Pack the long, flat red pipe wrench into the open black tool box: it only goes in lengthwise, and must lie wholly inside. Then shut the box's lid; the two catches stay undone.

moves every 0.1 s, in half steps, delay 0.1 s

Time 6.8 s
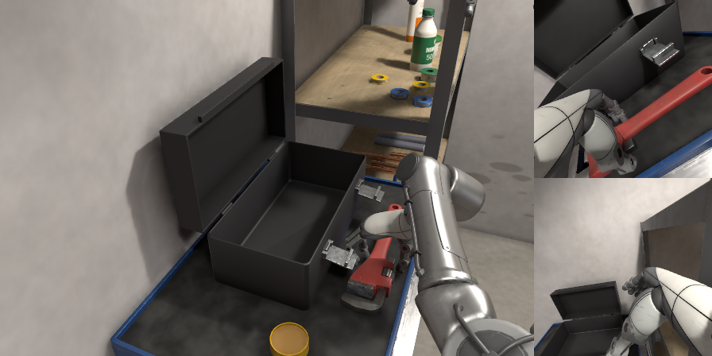C533 R583553482443568454428485568104t509490633i525612635m507613635r489613631e682571538 L550664415500600500590500457062t512491634i525421636m506404635r489404631e557614317

L510486493t502468495i498518495r500505500
L521472489t502467494i498520495m500511499
L527446486t502467494r500505500
L525420487t502467494e486474504
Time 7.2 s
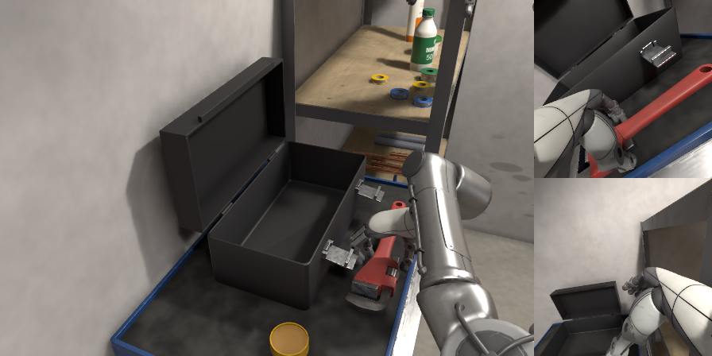C533 R583553482443568454428485568104t509490633i525612635m507613635r489613631e682571538 L552661413500600500591500457060t512489634i525421635m506405635r489405631e556613317

L517402493t502466494e481462512
L504394500t502466494
L489390505t502466494
L476394510t502466494
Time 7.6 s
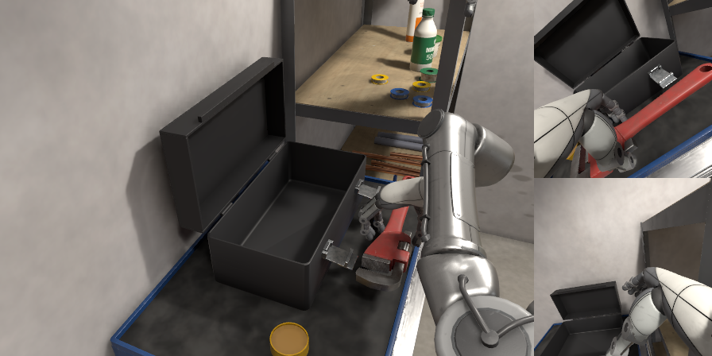C533 R583553481443568454428485568104t509490633i525612635m507613635r489613631e682571538 L555642413500600500590500457060t512490634i524422635m506405635r489405631e553605318

L454406520t502466494e480452524
L438426527t502466494e485464526
L421452534t502466494
L412474538t502466494i499519495
